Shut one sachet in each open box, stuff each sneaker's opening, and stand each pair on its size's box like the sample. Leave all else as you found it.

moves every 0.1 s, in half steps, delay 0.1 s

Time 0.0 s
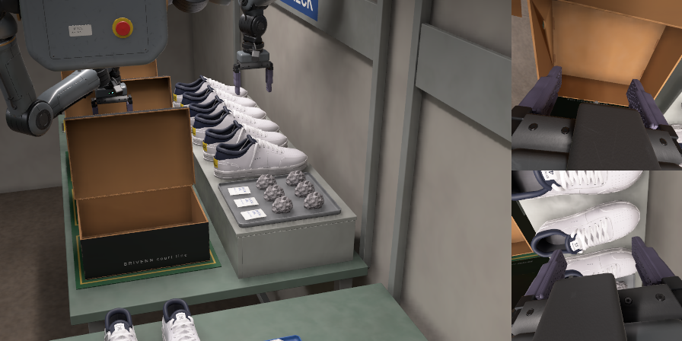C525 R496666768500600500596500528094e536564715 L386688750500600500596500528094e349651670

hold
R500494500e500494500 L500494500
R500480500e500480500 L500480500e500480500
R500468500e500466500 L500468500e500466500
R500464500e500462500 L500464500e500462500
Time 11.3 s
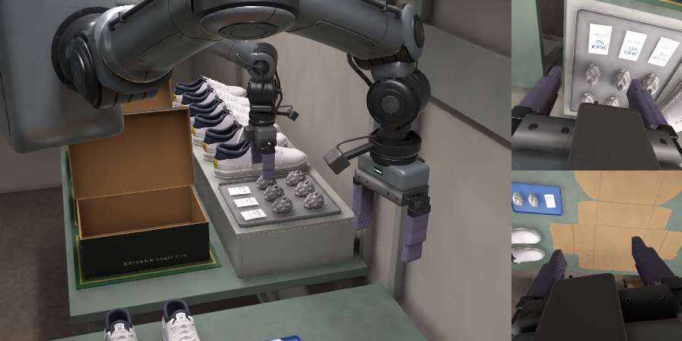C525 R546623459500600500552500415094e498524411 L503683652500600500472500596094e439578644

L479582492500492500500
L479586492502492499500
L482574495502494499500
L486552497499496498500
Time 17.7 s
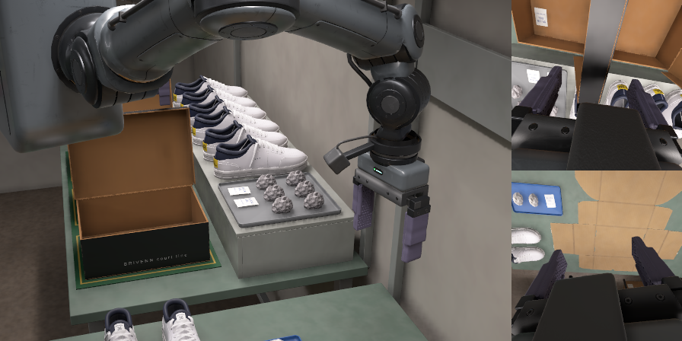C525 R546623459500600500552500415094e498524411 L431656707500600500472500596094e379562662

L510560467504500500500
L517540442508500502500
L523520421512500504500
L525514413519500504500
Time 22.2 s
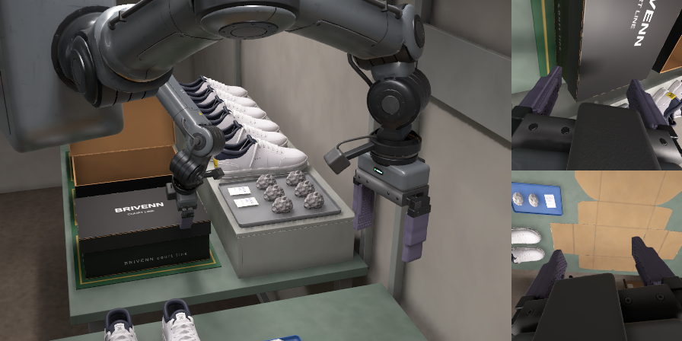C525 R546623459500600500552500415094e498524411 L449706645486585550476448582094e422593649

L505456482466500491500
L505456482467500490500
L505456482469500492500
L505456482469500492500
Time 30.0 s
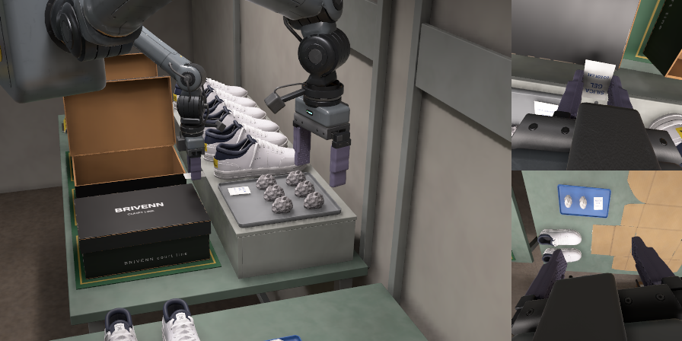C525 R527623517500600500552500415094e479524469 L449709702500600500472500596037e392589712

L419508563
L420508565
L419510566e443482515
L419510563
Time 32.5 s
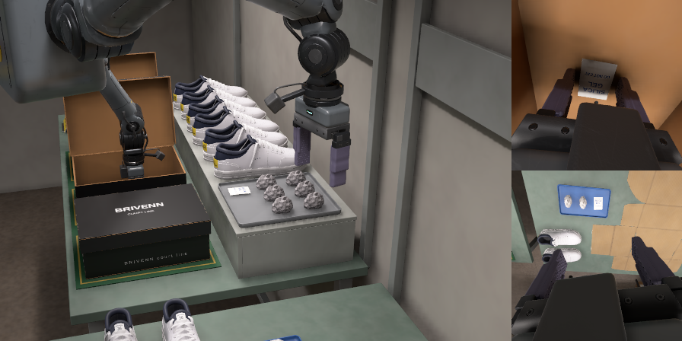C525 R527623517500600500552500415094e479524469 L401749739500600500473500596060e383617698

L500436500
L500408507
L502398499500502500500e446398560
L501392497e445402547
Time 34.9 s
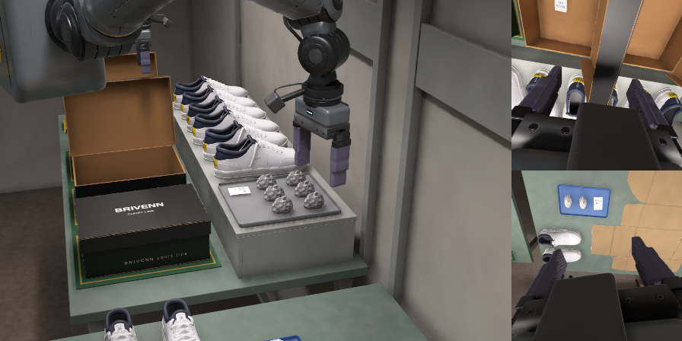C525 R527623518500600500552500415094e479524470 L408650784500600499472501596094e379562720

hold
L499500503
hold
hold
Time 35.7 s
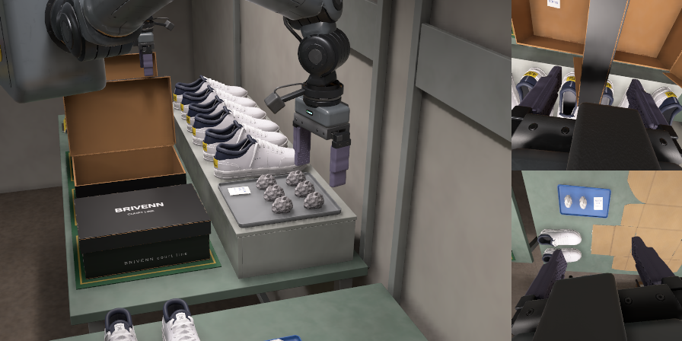C525 R527623517500600500552500415094e479524469 L409658786500600500472500596094e382568719

L513540449507500500500
L520516435511500502500
L523506428515500505500
L527514419522500505500
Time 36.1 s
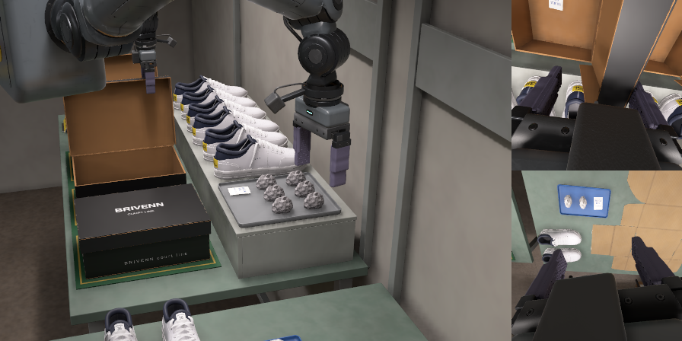C525 R527623518500600500552500415094e479524469 L412665774498600507472493596094e365567721

L525524413526500507500
L525532416529502508500
L525542420529502508500
L522554422527500509500
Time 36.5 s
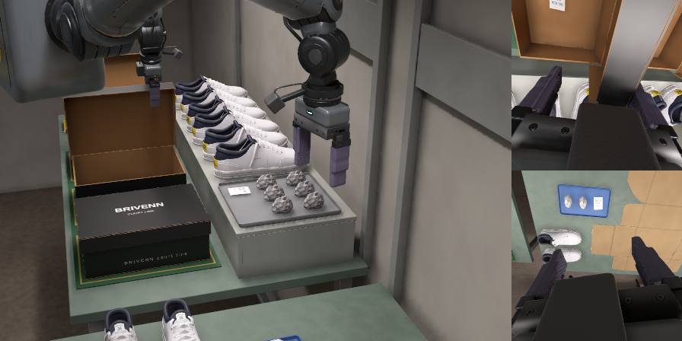C525 R527623518500600500552500415094e479524469 L417670756492596528473471592094e362569720

L520566428524500508500
L519574436521502508500
L515576445521502508500
L514578451523500507500
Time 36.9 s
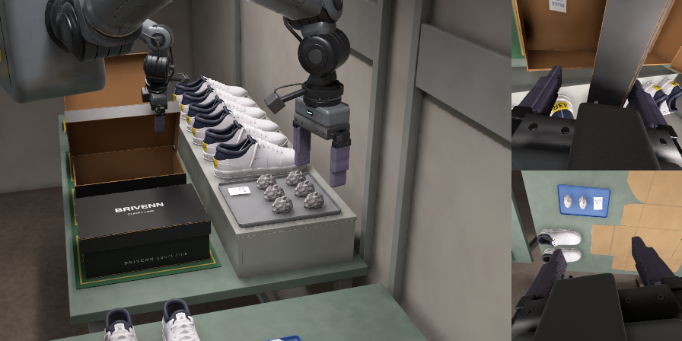C525 R527623517500600500552500415094e479524470 L422684742486587547475451584094e376578719

L513580456523500507500
L510580467520500506500
L507572477518500505500
L504556483515502505500
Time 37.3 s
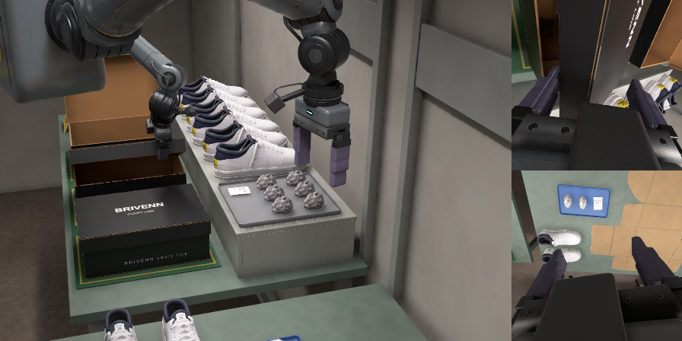C525 R527623517500600500552500415094e479524470 L424702733482578560478437574094e392593711

L504540491511502502500
L502530496506500501500
L499524498503500501500
L500522500503500501500
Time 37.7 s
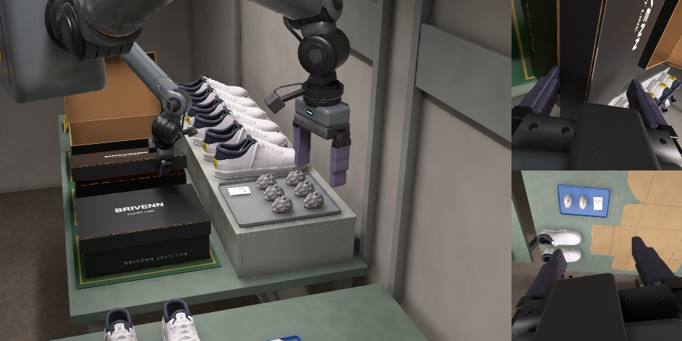C525 R527623517500600500552500415094e479524469 L425710731481573566479431570094e397600706

L498524501
L498528504
L499520503
L499516503
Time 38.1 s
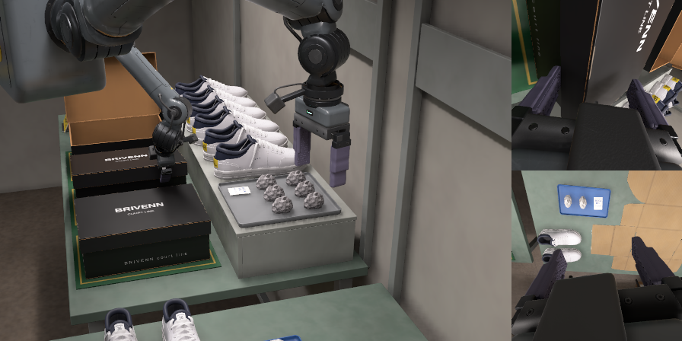C525 R527623517500600500552500415094e479524469 L425715731480572566480431569094e398603703

L498516501
L499514503
L501512502
L501512502
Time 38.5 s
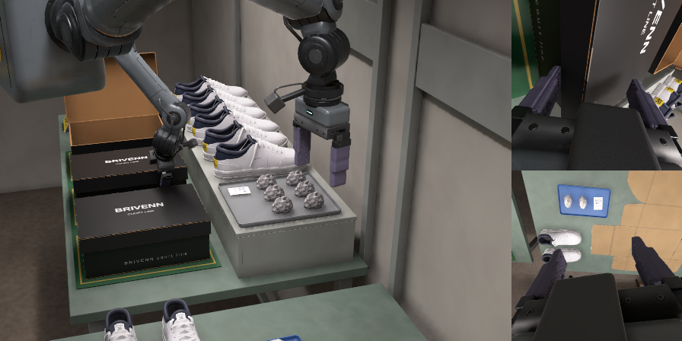C525 R527623517500600500552500415094e479524469 L424719732481572567480431569094e399605702

L498512501
L498510501
L499510503
L499510503
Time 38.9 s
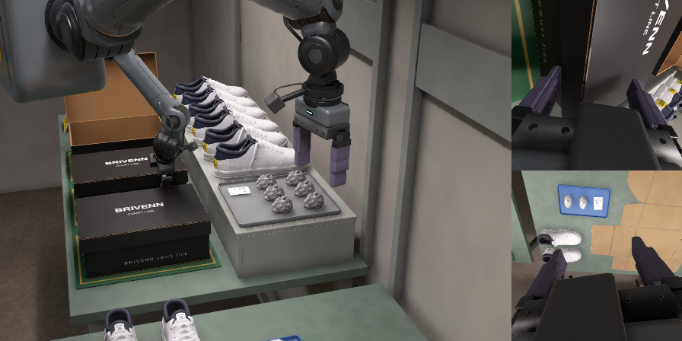C525 R527623517500600500552500415094e479524469 L424721732481572566480431569094e400606700

L498508501
hold
hold
hold
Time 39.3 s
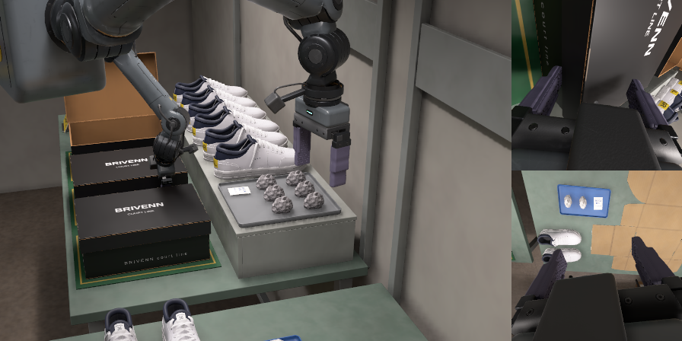C525 R527623517500600500552500415094e479524469 L424723732481572566480431569094e400607700

L506480484500500500468
L510462470
L511446469489500498500
L507438474478500495500
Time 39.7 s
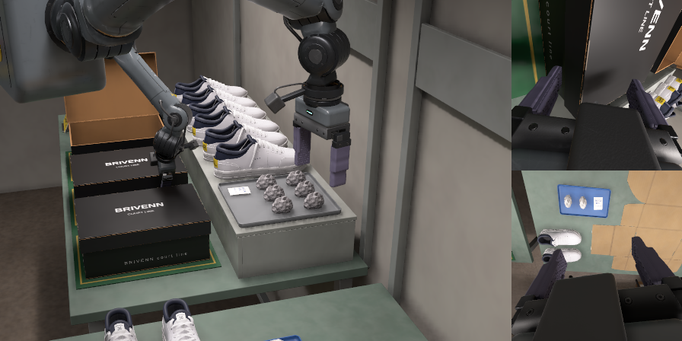C525 R527623517500600500552500415094e479524469 L426715727481575564479433572080e398603704

L505440482471500492500
L504450481466500491500
L506452480463500490500
L507452481464500488500
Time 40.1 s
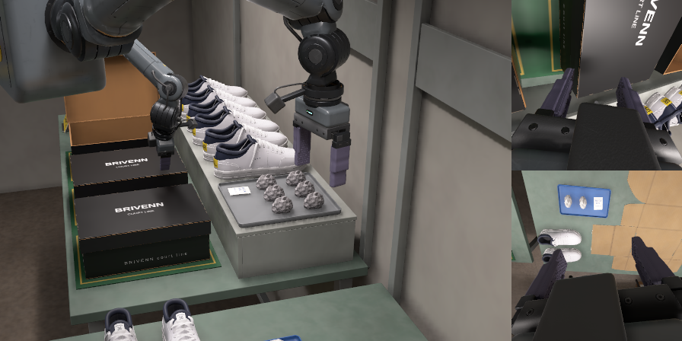C525 R527623518500600500552500415094e479524469 L427703723487589544476454585062e386590714

L507452481464498488500
L504452481463500490500
L506450480463500490500
L509450480465500489500
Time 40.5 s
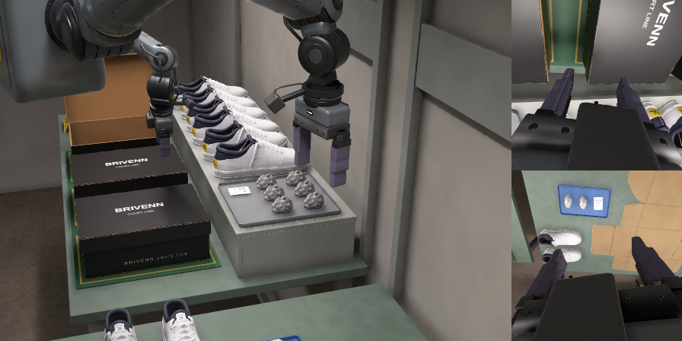C525 R527623517500600500552500415094e479524469 L428692718495598518472481594062e373581718

L518452477469500492500
L532458472475502494500
L559474462486502497500
L584490454494502499500e577506494
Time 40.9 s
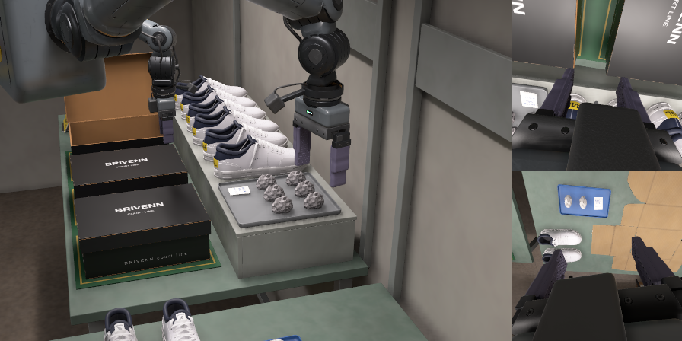C525 R527623518500600500552500415094e479524469 L436683712500600501473499596062e373578719

L597498450499504498500
L595500452500504500500
L595500452500504500500
L597500450500504500500
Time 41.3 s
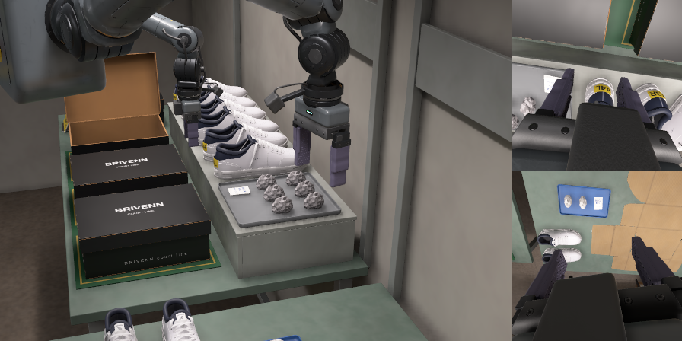C525 R527623517500600500552500415094e479524470 L457683701500600500476500597062e393581715

L595504452500504500500
L593512453500504500500
L587530454500504500500
L577550458
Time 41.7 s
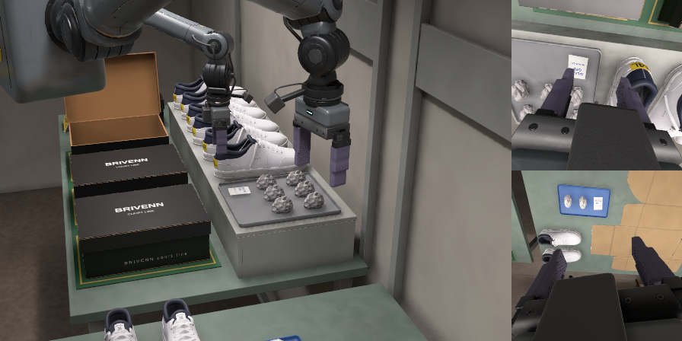C525 R527623518500600500552500415094e479524470 L478686691500600499479501598062e413585704

L557570471502502499500
L534582483
L516572492
L504552500
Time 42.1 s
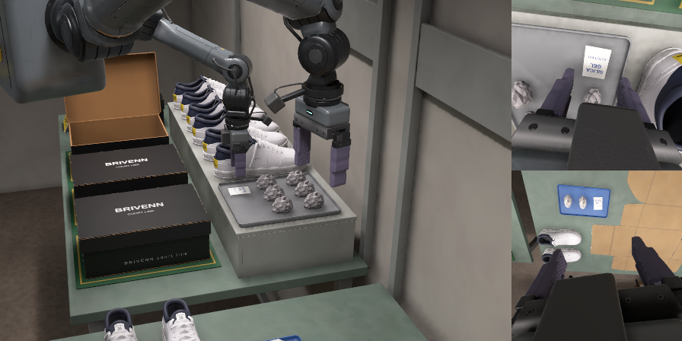C525 R527623517500600500552500415094e479524470 L487702686500600500480500598062e425594691

L499528503
hold
hold
hold
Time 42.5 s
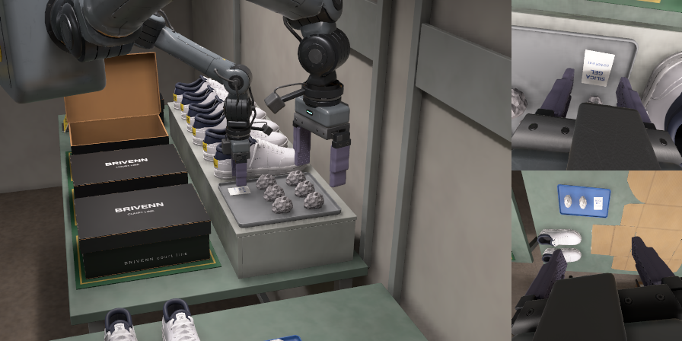C525 R527623517500600500552500415094e479524469 L487706686500600500480500598062e425596689

L500522500
L500542500500498500500
L499542498
L501532502500500500472
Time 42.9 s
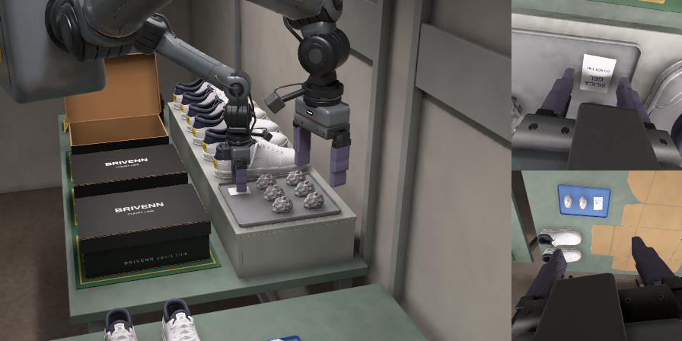C525 R527623517500600500552500415094e479524469 L486712686500600500479500598062e427600685

L501520502
L499510498
hold
hold
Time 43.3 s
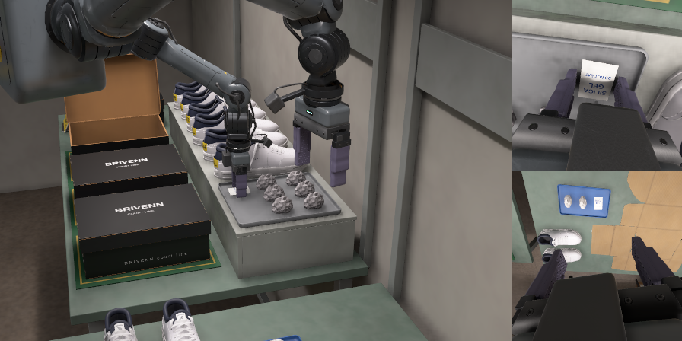C525 R527623517500600500552500415094e479524469 L486715686500600500479500598044e427601683

hold
hold
hold
hold
L501470502
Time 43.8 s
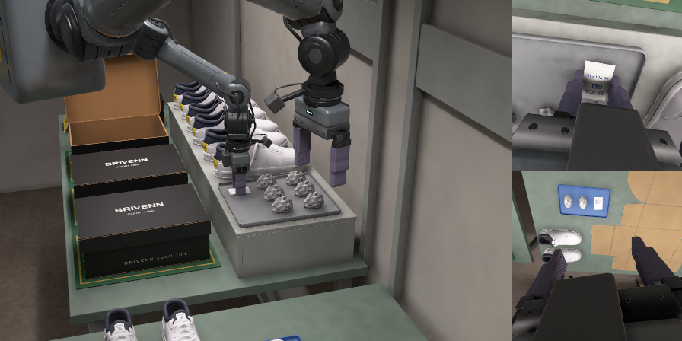C525 R527623517500600500552500415094e479524469 L486715686500600500479500598037e427601683

L501440502
L502414503
L499404498
L500398500
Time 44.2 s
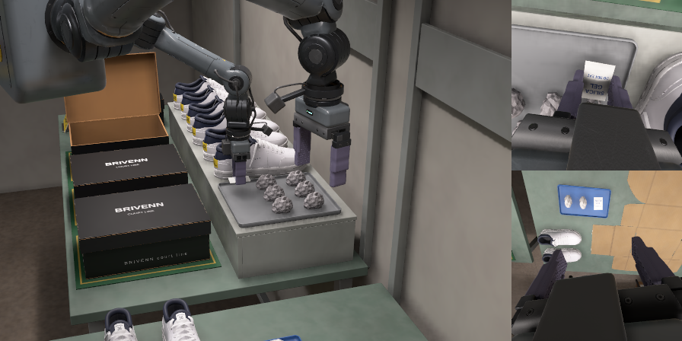C525 R527623517500600500552500415094e479524469 L487701686500600500479500598037e423592694

L500404500
L500426500e493456523
L500450500
L499474498
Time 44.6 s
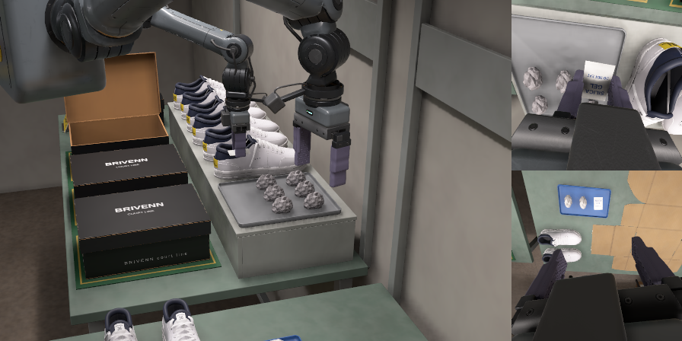C525 R527623518500600500552500415094e479524469 L487682686500600500479500598037e421582700

hold
hold
hold
hold
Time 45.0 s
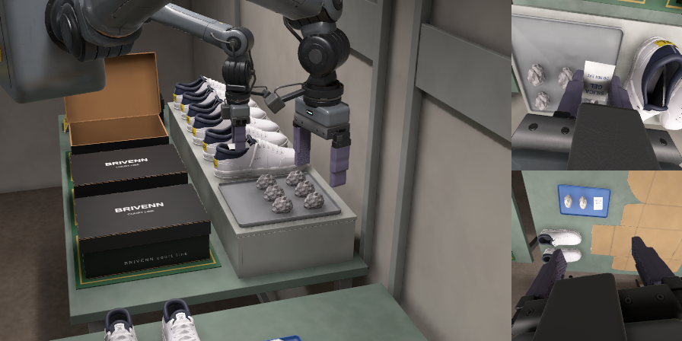C525 R527623517500600500552500415094e479524469 L487680686500600500479500598037e421582700

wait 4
B500502500
B502509500
L500500500 B505519500
B508530500
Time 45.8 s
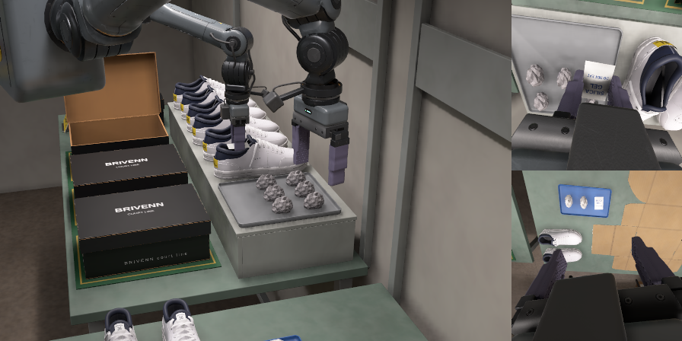C525 R526623521500600500552500415094e478524473 L485680689500600500479500598037e420582703

B511539500
B513547500
B514553500
B516558500
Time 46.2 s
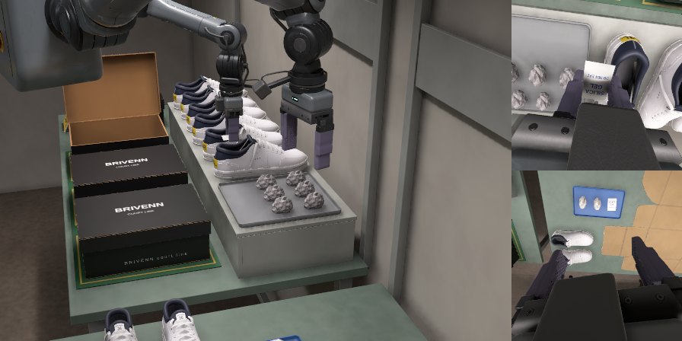C525 R520623541500600500552500415094e472524493 L480680710500600500479500598037e414582723

B517562500
B517564500
B517564500
B517562499
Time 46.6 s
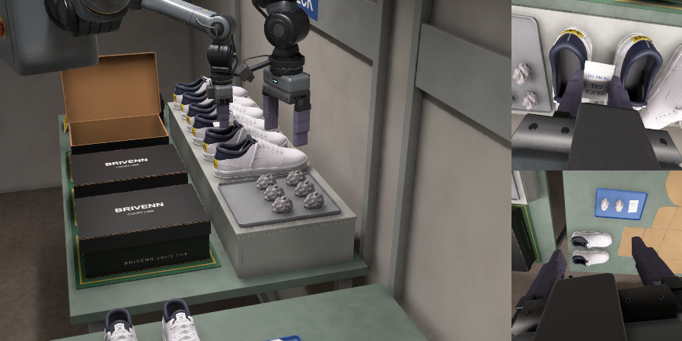C525 R512623569500600500552500415094e463524521 L471680738500600500479500598037e406582751

L500500500 B516559499
B514554500
B513548500
B511541500
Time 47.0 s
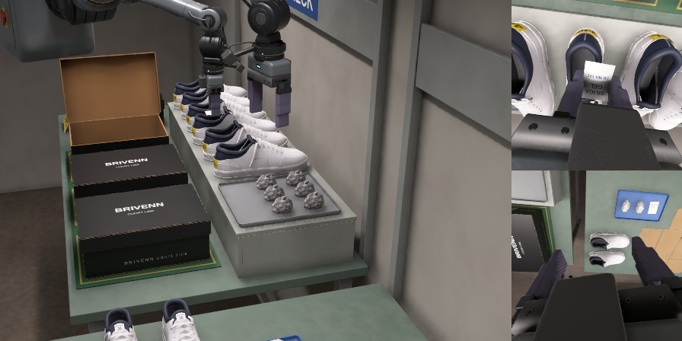C525 R504623593500600500552500415094e456524545 L464680762500600500479500598037e399582775

B509532500
B506523500
B503513500
hold
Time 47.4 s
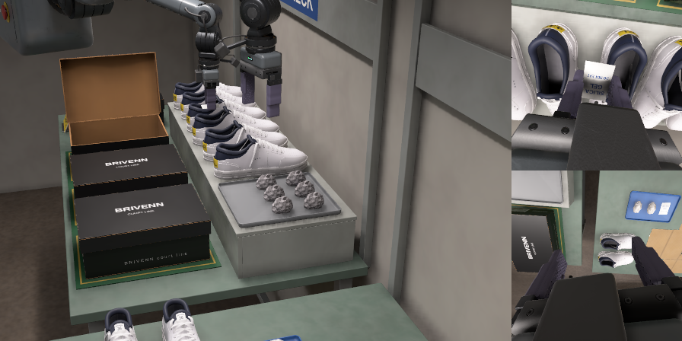C525 R501623604500600500552500415094e453524556 L461680773500600500479500598037e395582786

hold
hold
hold
hold
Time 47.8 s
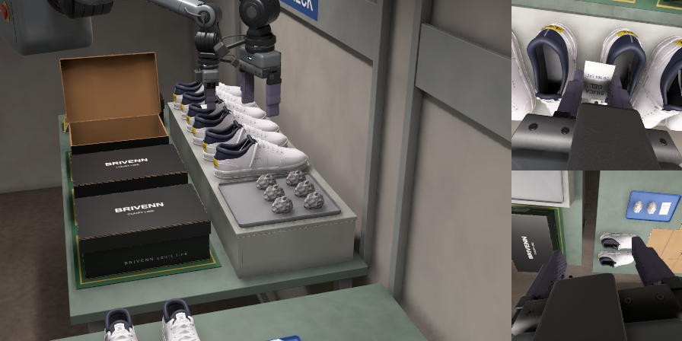C525 R501623604500600500552500415094e453524556 L461680772500600500479500598037e395582786

hold
L475506513
L449512528500498500500
L425518543
L419520547500498500500
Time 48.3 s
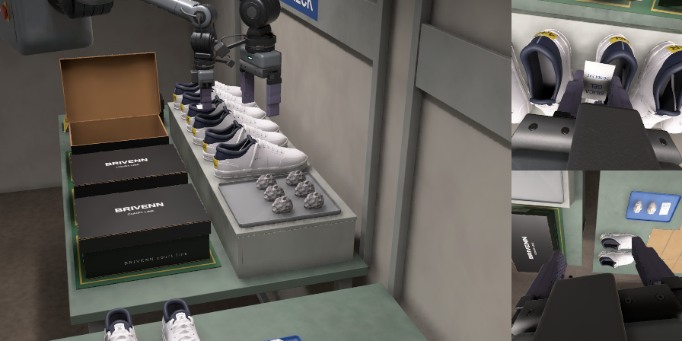C525 R501623604500600500552500415094e453524556 L453682776500600500478500598037e386583792

L411522550500498500500
L410522548500498500500
L411522550500498500500
L411522550500498500500
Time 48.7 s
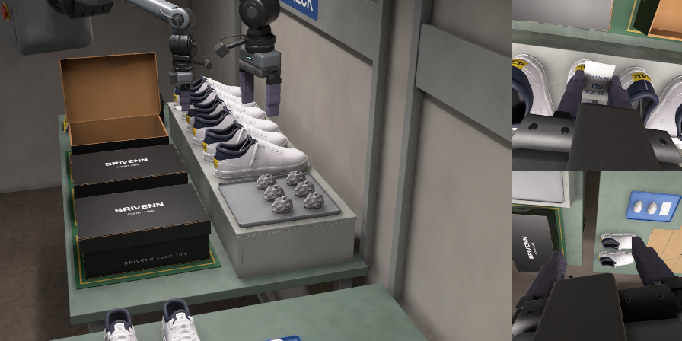C525 R501623604500600500552500415094e453524556 L434687787500600500477500597037e368583801

L411522550500498500500
L412522551500498500500
L411522550500498500500
L411522550500496500500
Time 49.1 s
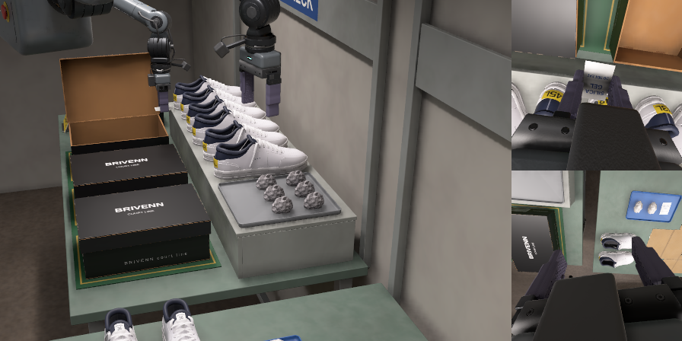C525 R501623604500600500552500415094e453524556 L414692798500600500475500597037e350582804

L411522550
L411524550500498500500
L412532549500498500500e448490500
L419544544500498500500
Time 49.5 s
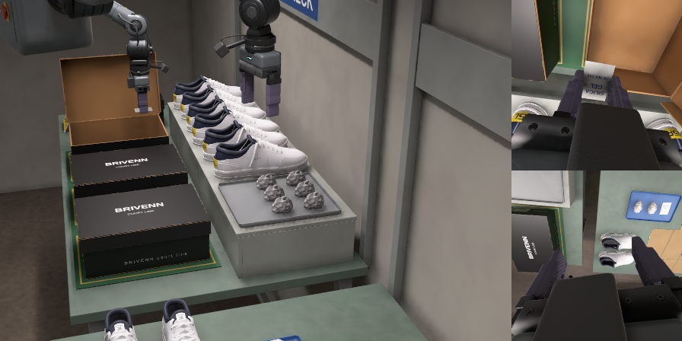C525 R501623604500600500552500415094e453524556 L394697809500600500473500596037e336580805

L432560538500498500500
L444578531
L463590521
L479596511
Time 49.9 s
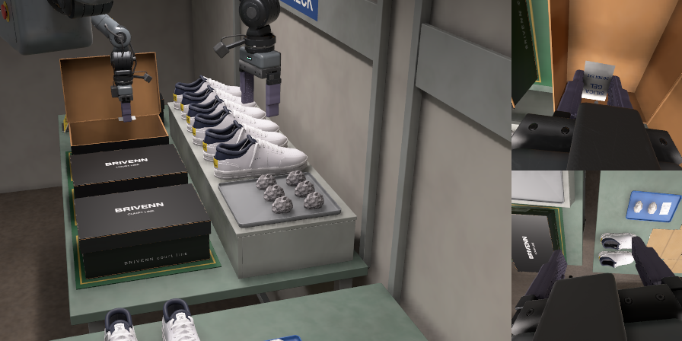C525 R501623604500600500552500415094e453524556 L380712817500600500472500596037e336586803

L490602504
L498602501
L500598500
L500592500
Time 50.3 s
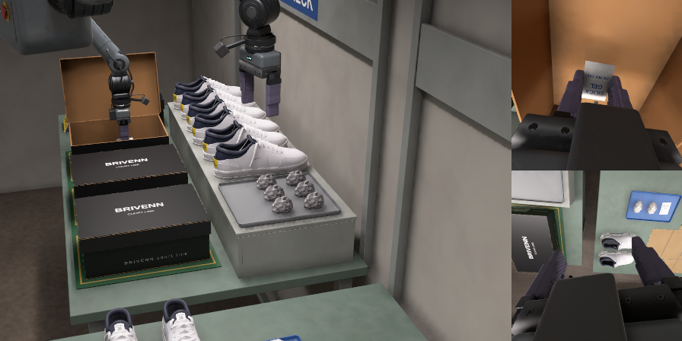C525 R501623604500600500552500415094e453524556 L378734818500600500473500596037e347603796

L500570500
L503544501502498499523
L500522504
L499510503
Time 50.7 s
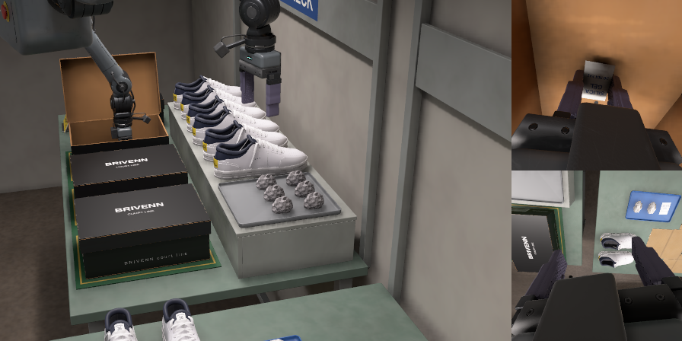C525 R501623604500600500552500415094e453524556 L378748818500600500472500596037e354613789

L498504501
hold
hold
hold
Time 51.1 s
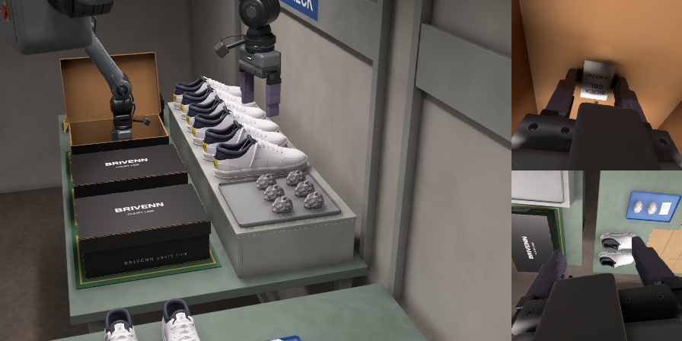C525 R501623604500600500552500415094e453524556 L378749818500600500472500596060e354614788

hold
hold
L500470500500500500534
L500436500
L499410506
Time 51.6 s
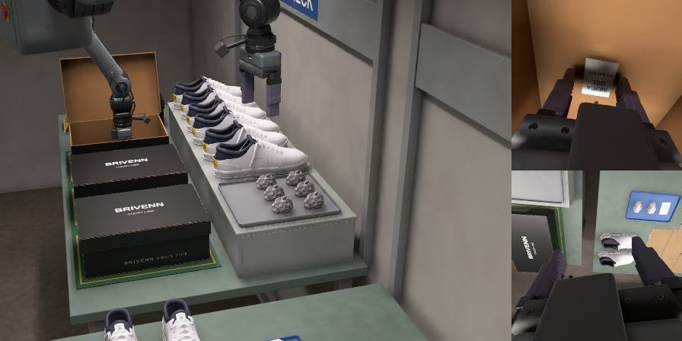C525 R501623604500600500552500415094e453524556 L378742818500600500472500596060e349607794

L500400500
L502394499
L500392500e451420531
L500392500
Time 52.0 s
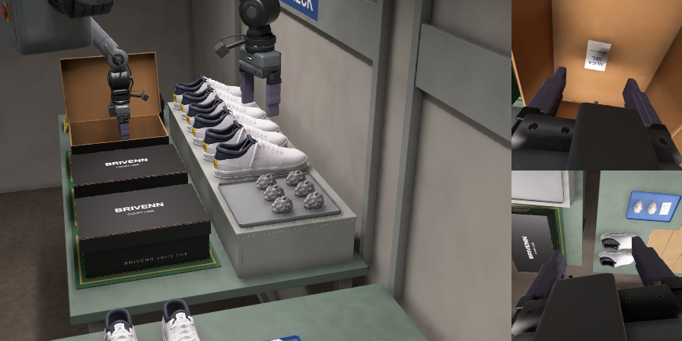C525 R501623604500600500552500415094e453524556 L378719818500600501472499596094e337589803

L500392500
L500392500
L500392500
L500392500
